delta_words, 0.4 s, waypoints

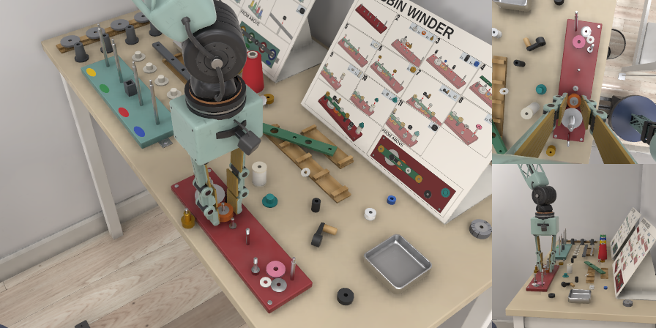R -49 739 631, 0 100 0, -83 0 -56, 34. Camera 1602, -1 71 70, 100 1 0

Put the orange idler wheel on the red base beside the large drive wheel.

R right 0 open 13
